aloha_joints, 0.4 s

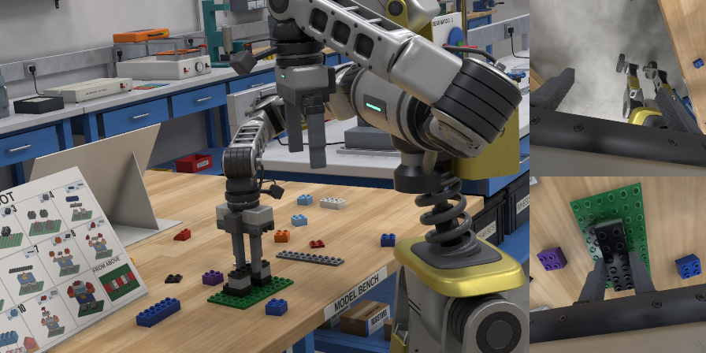R joints 64 58 -86 127 -112 84 31, 324 -202 60, 0 0 -100, -63 77 0, 31. L joints 127 69 -88 117 -59 115 -124, 309 290 380, 0 0 -100, 0 -100 0, 110. Torso joints 478. Base. Camera 593 1448 628, -18 -96 -23, -97 21 -8
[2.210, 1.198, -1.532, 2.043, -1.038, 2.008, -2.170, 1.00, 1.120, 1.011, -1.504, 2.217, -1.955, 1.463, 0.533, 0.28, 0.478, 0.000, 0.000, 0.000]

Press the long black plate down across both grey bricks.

[2.210, 1.192, -1.533, 2.036, -1.038, 2.009, -2.171, 1.00, 1.107, 1.005, -1.512, 2.202, -1.967, 1.449, 0.527, 0.19, 0.476, 0.000, 0.000, 0.000]
